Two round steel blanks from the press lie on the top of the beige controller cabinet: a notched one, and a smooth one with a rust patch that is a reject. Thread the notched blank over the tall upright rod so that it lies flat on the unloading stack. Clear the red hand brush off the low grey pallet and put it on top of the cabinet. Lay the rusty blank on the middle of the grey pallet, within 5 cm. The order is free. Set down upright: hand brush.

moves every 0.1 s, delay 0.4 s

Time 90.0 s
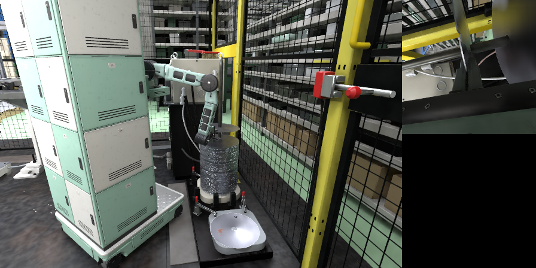C517 R530616626544506590497600495002e518533581

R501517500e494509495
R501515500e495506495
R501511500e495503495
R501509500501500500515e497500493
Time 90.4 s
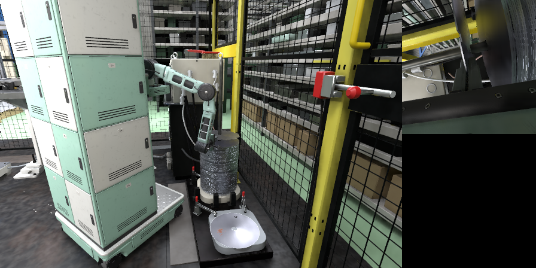C517 R530627626544507590497600494002e515541581

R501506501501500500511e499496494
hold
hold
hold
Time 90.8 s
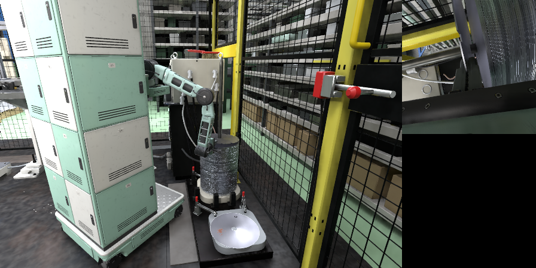C517 R530634626544507590497600493002e512547580

hold
R501502500
hold
hold
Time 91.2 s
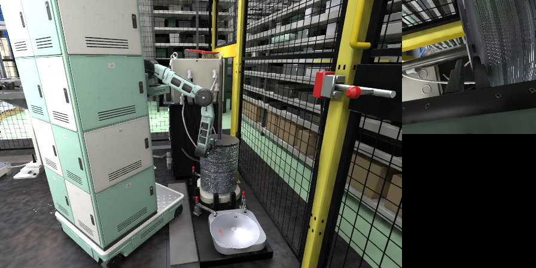C517 R530634626544507590497600494015e511548580

R500502497
R498502494
R495502488
R493502484
R491503480
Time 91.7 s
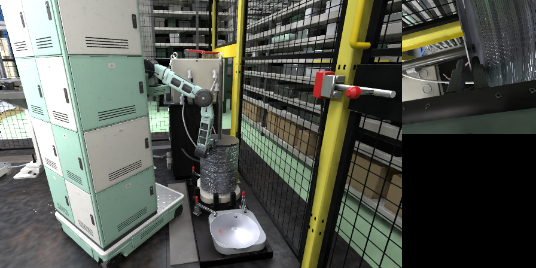C517 R530634626544506590497600495014e511549580

R490502477
R489501476
R488498475
R489488476e503480479
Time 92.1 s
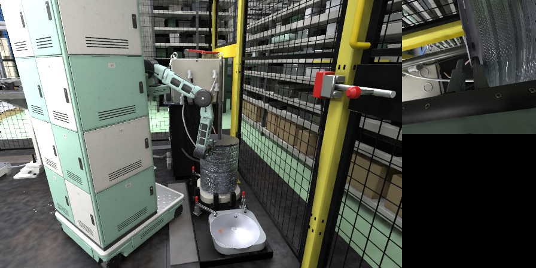C517 R527634620544506590498600494014e510549577

R492477480500500500540e506467473
R495462488500500500540e511454476
R498452494500499500540e512443477
R500446499500499500540e510437477
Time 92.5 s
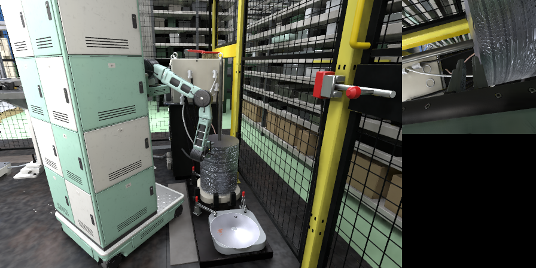C517 R522632610544506590497600494013e510547571

R501447500500499500540
R501457501500499500540
R501471501501499500540
R501486500501500500540
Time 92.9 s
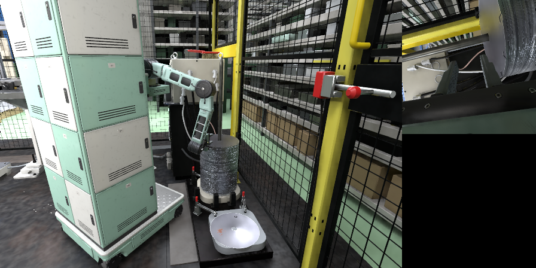C517 R521613607544507589497600494053e514529563

R501496500500500500518
hold
hold
hold
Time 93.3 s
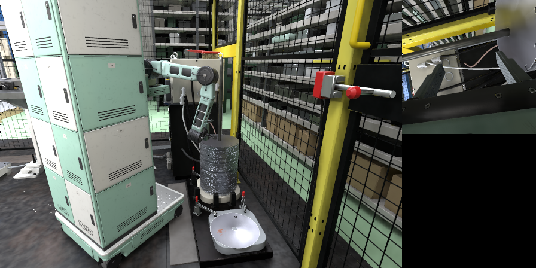C517 R521599607544506590497600494102e516515562

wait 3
R501503500
R500504499
hold
hold
R502502500
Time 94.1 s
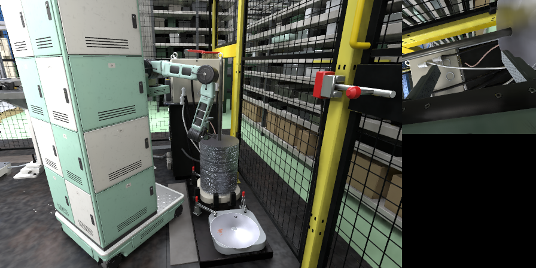C517 R521599607544507590497600494110e516515562

hold
hold
hold
hold
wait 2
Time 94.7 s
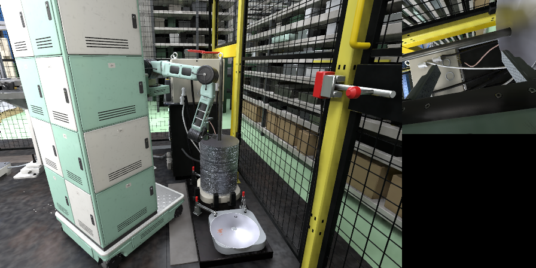C517 R520599607544507590497600494110e516515562

hold
hold
hold
hold
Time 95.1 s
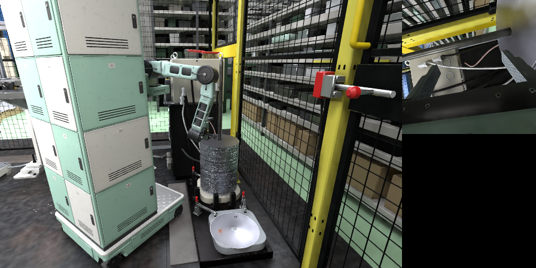C517 R521599607544507590497600494110e516515562

hold
hold
hold
hold
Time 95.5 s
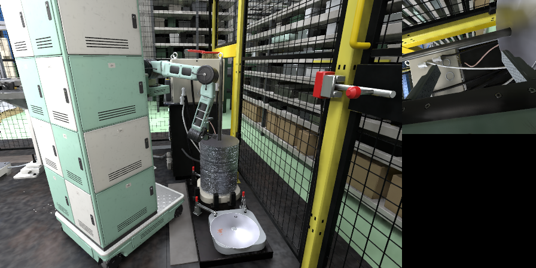C517 R521599607544507590497600494110e516515562

done
